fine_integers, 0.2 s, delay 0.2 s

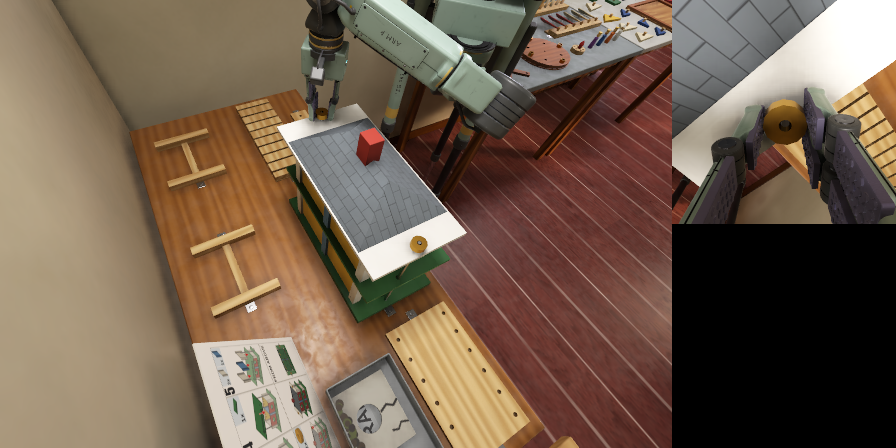R 532 -302 304, 0 0 -100, 5 -100 0, 27. Base. Camera 1119 -164 771, -54 -7 -84, -23 97 7
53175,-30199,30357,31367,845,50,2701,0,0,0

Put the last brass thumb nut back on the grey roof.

53130,-30102,30347,28574,-12939,-34,2071,19,8,0
